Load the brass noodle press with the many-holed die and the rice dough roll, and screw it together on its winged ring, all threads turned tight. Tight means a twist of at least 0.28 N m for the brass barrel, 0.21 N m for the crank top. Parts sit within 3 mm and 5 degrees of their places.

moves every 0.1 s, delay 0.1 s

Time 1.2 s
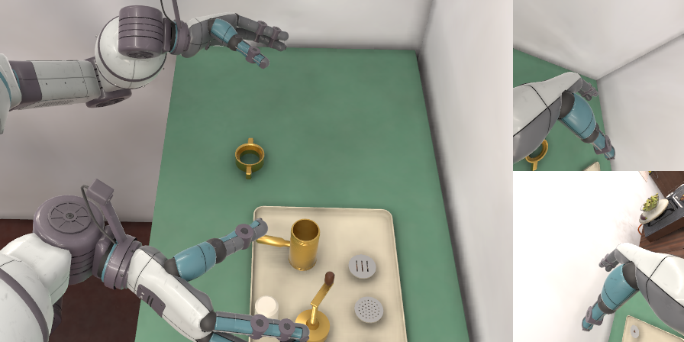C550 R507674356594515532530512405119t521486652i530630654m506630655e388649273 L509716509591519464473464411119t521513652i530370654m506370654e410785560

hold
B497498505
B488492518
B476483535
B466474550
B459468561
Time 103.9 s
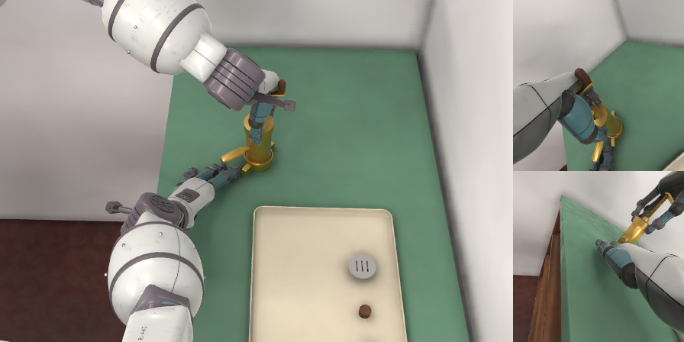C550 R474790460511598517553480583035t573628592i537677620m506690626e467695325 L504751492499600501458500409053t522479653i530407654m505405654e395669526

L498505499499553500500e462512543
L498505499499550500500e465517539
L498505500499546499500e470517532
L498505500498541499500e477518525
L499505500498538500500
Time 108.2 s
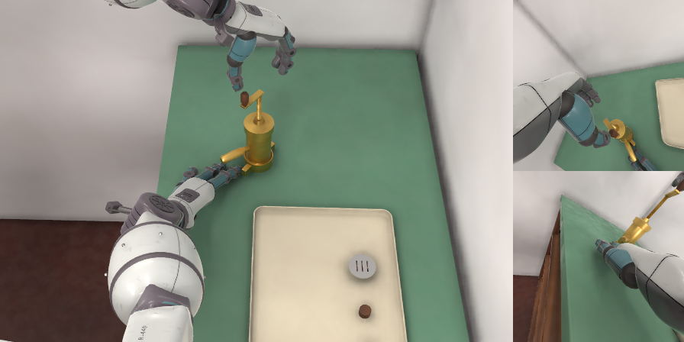C550 R474790460511598517552480583035t573628592i537677620m506690626e467695325 L504717492500600498421499439074t522489653i530395655m505394655e385675538

L502502502502447501500
L501502502502448501500e534482451
L501503501501448502500e529470443
L501500501501449501500e527476444
L500500501501450501500e525480442
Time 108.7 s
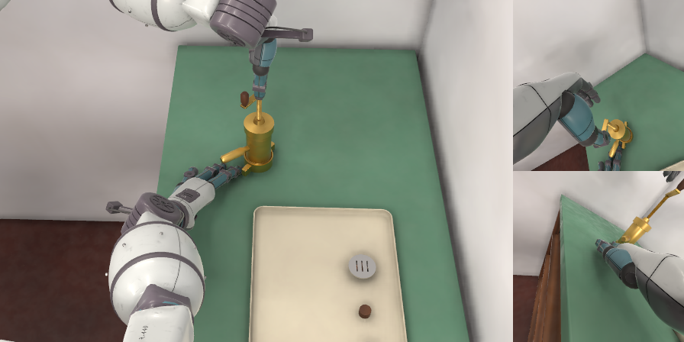C550 R474790460511598517552480583035t573628592i537677620m506690626e467695325 L504717493500600499514499401074t522489653i530395655m505394655e404663510

L500511502501460501500e520485450
Rm500493507 L501525502501479501500e512498474
L500541502501494501500e508512497
L500549503e507519507
Rm500493508 L501548501e505520508
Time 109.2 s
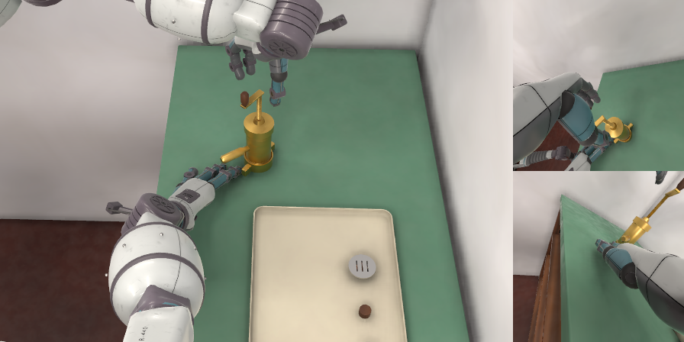C550 R474790460511598517552480583035t573628592i537677620m507690625e467695325 L504726493500600500556500417074t522489653i530395655m505394655e410662498

Rm500492508 L501544500e506519506
Rm500493508 L501539500e504517505
L500533500e504516505
L500524501e503511503
Rm500493508 L501512501
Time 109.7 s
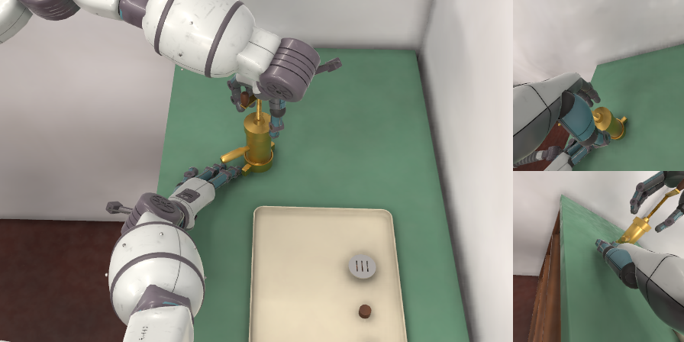C550 R474790460511598517552480583035t573628592i537677620m506689626e467695324 L504749493500600500556500417074t522489653i530395655m505394655e413673501

hold
hold
hold
L500500500
Lt500497500i500501500m500502500
L500499500t500494500i500505500m500505500
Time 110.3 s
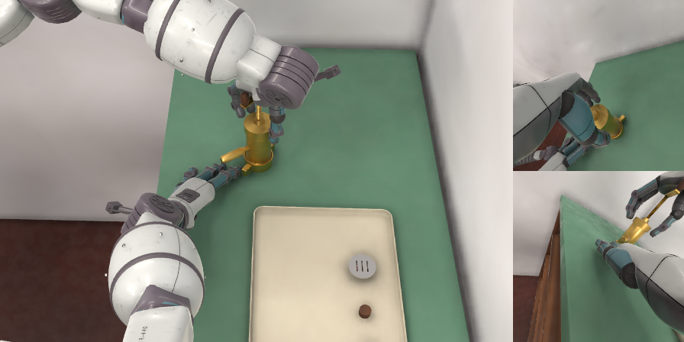C550 R474790460511598517552480583035t573628592i537677620m506689626e467695324 L504751494500600500556500417074t522489653i530395655m505394655e413673501

L500499500
Rm499494507 Lt500495500i500505500m500505500
Lt500496500i500505500m500505500
Rm499494506 Lt500496500i500505500m500505500
Rm500493506 Lt500502500i500505500m500505500
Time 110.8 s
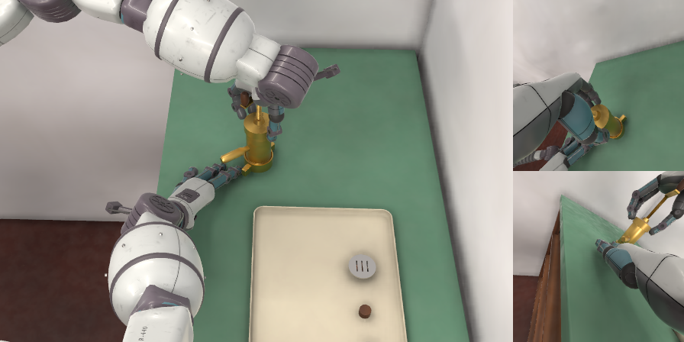C550 R474790460511598517552480583035t573628592i537677620m506690626e467695324 L504751493500600500556500417060t522483653i530402655m505402655e413673502

Rm500494506 L500501500i500505500m500505500
Li500501500m500505500
Lt500496500i500502500m500501500
Lt500484499i500508499m500504499
L501504500t501474496i499515497m501507497
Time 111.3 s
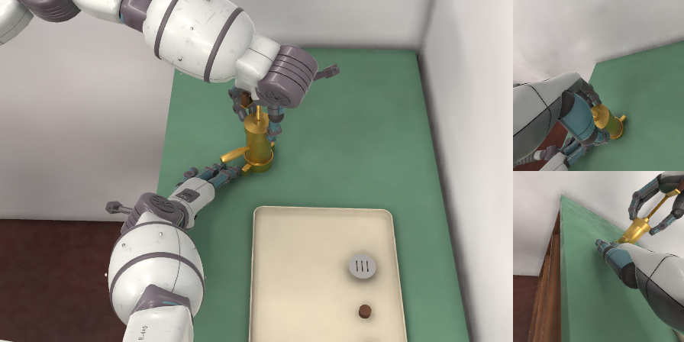C550 R474790460511598517553480583035t573628592i537677620m506690626e467695325 L503751493500600500556500417055t522482653i530406655m505406655e413673502

L501508500500502500500t502472495i499518496m501510497
L501508500500519500500t502471494i499520496m501512497
L501507499500539501500
L501507499500551501500e473490538
L501507498500553500500
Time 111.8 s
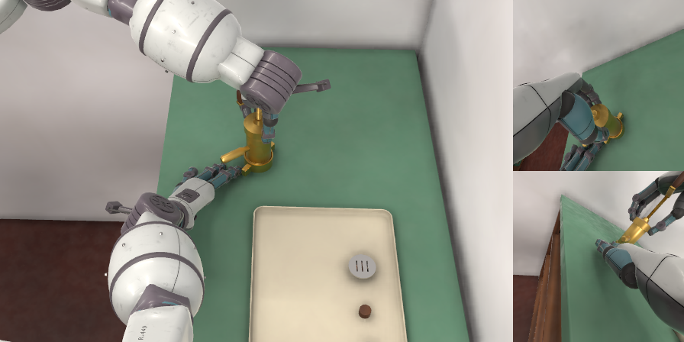C550 R473790460511598517553480583035t573628592i537677620m506690625e467695325 L504751493500600501523501403053t522480653i530407654m506407654e409670506

L500507498499553500500
L500507498499553500500e463495543
L500506498499553500500e461499543
L499506498499553499500e461508544
L498507498499551499500e465516541
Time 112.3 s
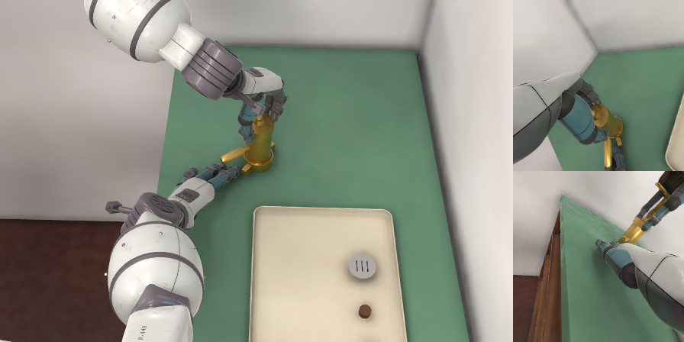C550 R474790460511598517553480583035t573628592i537677620m506690626e467695325 L504751492499600501426500432053t522480653i530407654m506407654e388668532

L498506498499548500500e469520536
L498506499499544500500e474519529
L498506500498539500500e481521523
L498506500498535500500e486523519
L498506501499534500500e489524516
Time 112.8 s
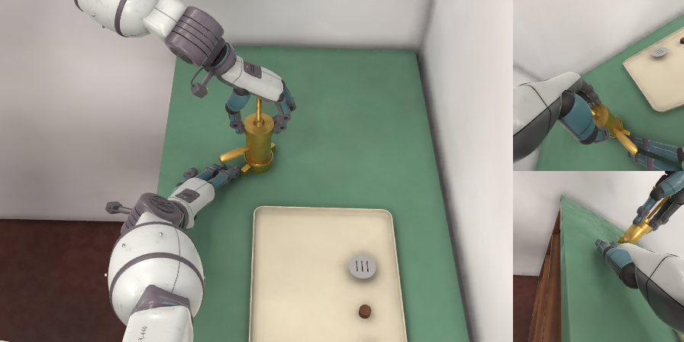C550 R474790460511598517552480583035t573628592i537677620m507690626e467695325 L503752491500600501400500502053t523480653i529407654m505407654e377677545

L498506501499534500500e494528513
L498506501499533501500t498473495i500521496e500544513
Rm498494507 L499506502499528501500e503550510
Rm496494506 L499507503499517501500
Rm495494506 Lt495473495m501510498
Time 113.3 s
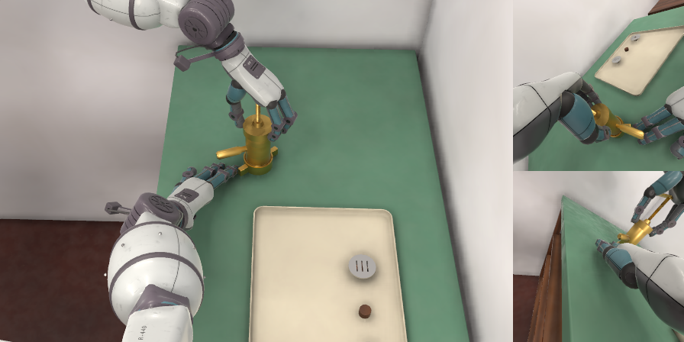C550 R473790460512598517551480583035t573628592i537677620m510689626e467695324 L503751491501600500413501549052t526480653i530406655m505408654e377693550

Rm494494506
Lt494473495
Rm493495506 L499507503500505501500
L499507503500516501500t493473494
Rm493495505 L499507503500522501500
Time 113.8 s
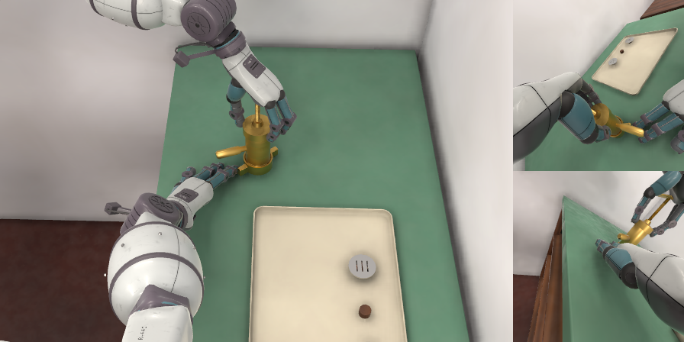C550 R473790460511598517551480584035t573628592i537677620m509689626e467694325 L502751491501600499418501557052t526480653i530406655m505407654e378696550

Rm492495505 L500507504500515501500
Rm490494506 L500507504t491473494m501511497
Rm489494506
hold
Rm488494506 L500506503t494484498i500513498m501507499
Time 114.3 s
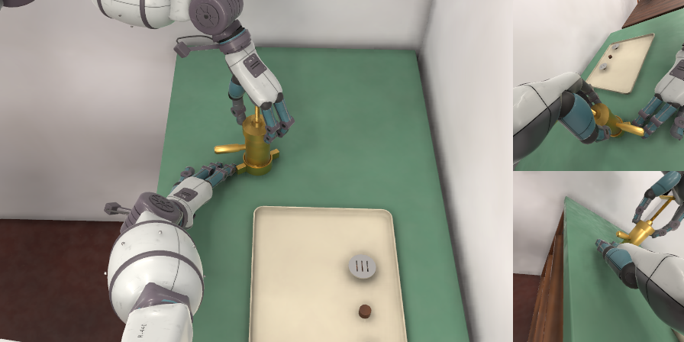C550 R473790461511598516550480585035t573628592i537677620m510690625e467694325 L502751491501600499425502566052t526479653i529406655m505408654e379699549

Rm488494506 L500504503t499497500i500502500m500501500
Rm487494506 L500502503501501501500t500501500i500499500m500499500
L500501503501500501500
Rm488494507 Lt499501500i500501500m501499500
L500501501500500501500t499501500i500501500
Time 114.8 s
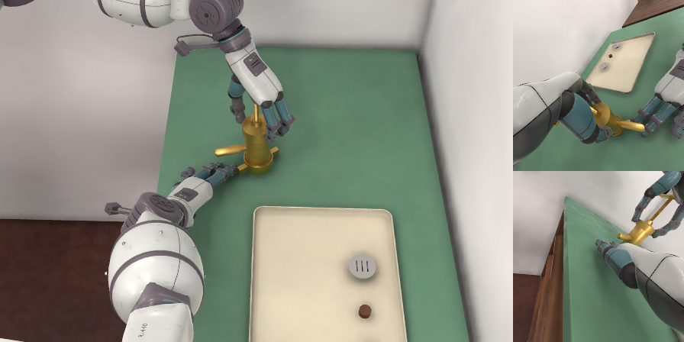C550 R473790461511598516549480585035t573628592i537677620m506690625e467694325 L502751492501600499424501565057t527481653i529402655m504406654e379699550

R501503497 Lt499504500i500498500m500496500
R497502493m492491508 Lt497507500i500494500m500491500
R492500487m494490509 L500495500t496509500i500490499m501487499e500493499
R486497480m495491508 L500479499t496510500i500487499m501485499e500486498
R480493474m496494505 L500463499t497510500i500489500m501489500e500481497
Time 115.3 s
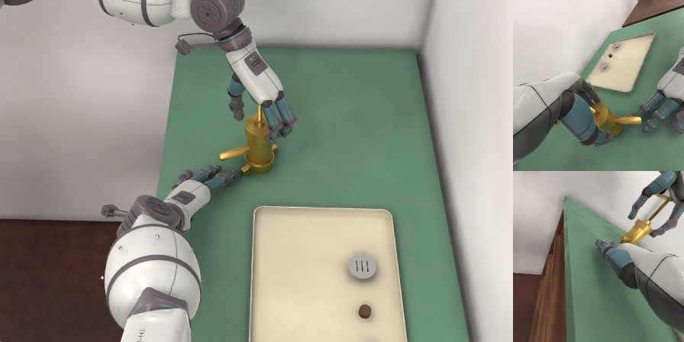C550 R470789456511598516551481584034t573628592i537677620m497687628e466694321 L502748492500600499424500565079t523491653i530392654m506391654e379696549

R475487469 L500453499t499510500i500491500m500492500
R475478469m500498502 L498447499t499508500i500495500m500495500
R479469473m509504497 L493447498e498477496
R485466479m510506495 L486452497501498499500e488473501
R489468485m508505495 L473464495501494496500
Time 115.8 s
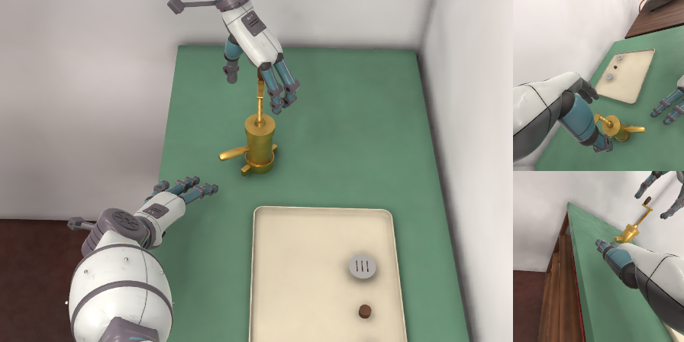C550 R459777442510598515553482583034t573628592i537677620m503687628e459686305 L500722491501600500424501565100t521502653i530382654m506382654e377684548

R492476490 L463478493501489492500
R495488495m501501499 L458488493501486490500
R499497499 L460494492501485489500e451488520
L464497492500485489500e455490516
L469498492499485489500e462498514
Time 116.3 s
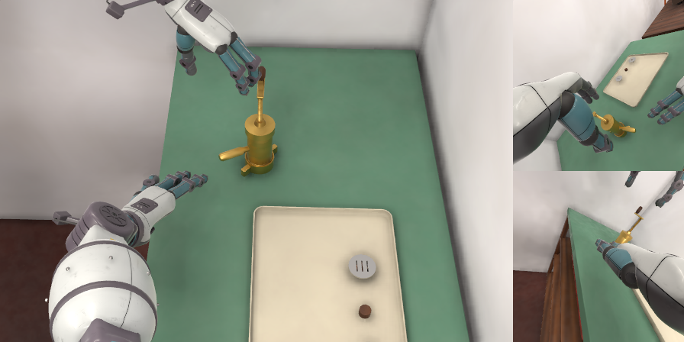C550 R457771439509598515553482583035t573628592i537677620m506690626e456681302 L480715487518598504411514544100t521502653i530382654m506382654e353677558

L474498493498485489500e472510513
L480499495498488490500e480512510
L490500498499494495500e490507505
L498501499500498499500
hold
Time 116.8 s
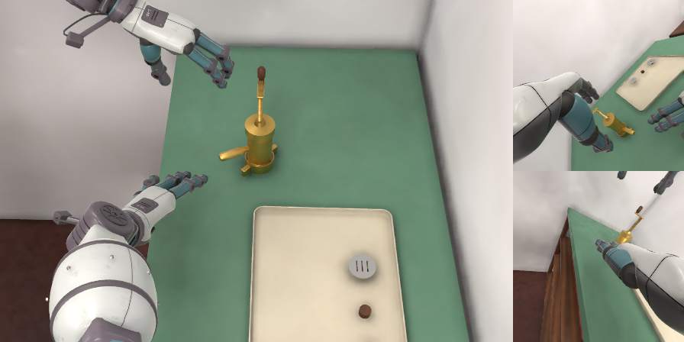C550 R457771439509598515553483583035t573628592i537677620m506690626e456681302 L472714485530595507408527528100t521502653i530382654m506382654e344681562

hold
hold
hold
hold
hold
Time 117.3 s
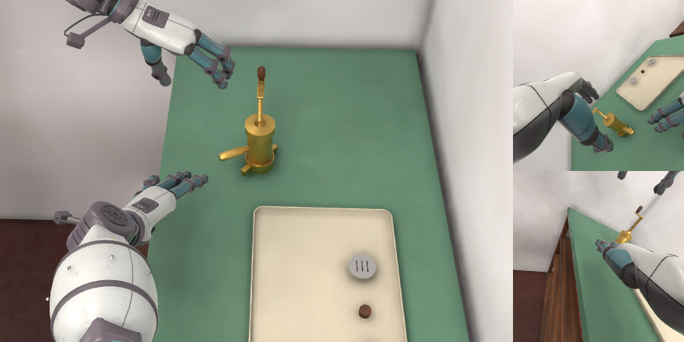C550 R457771439509598515553483583035t573628592i537677620m506690626e456681302 L473714485530595507408527528100t521502653i530382654m506382654e344681562

L500500500
hold
hold
hold
hold
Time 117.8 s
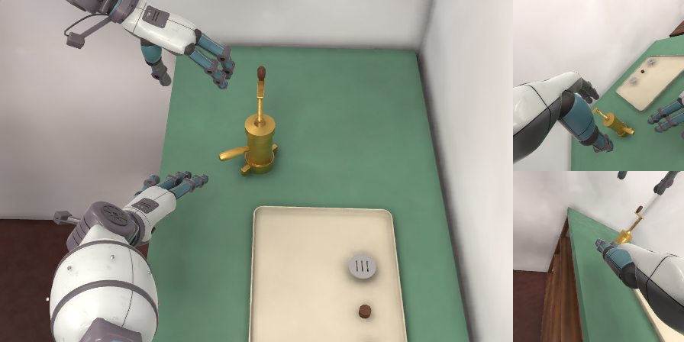C550 R457771439509598515553483583035t573628592i537677620m506690626e456681302 L473714485530595507408527528100t521502653i530382654m506382654e344681562

hold
hold
hold
hold
hold
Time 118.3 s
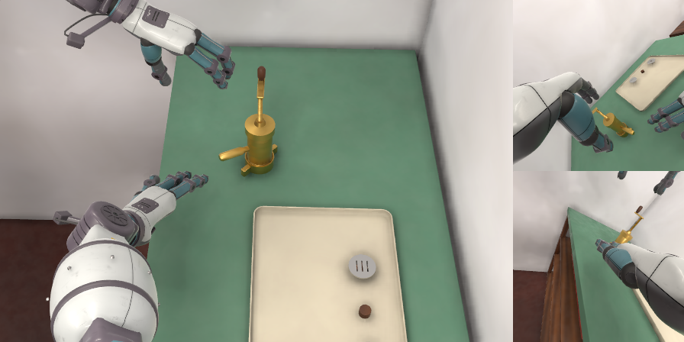C550 R457771439509598515553483583035t573628592i537677620m506690626e456681302 L473714485530595507408527528100t521502653i530382654m506382654e344681562

done
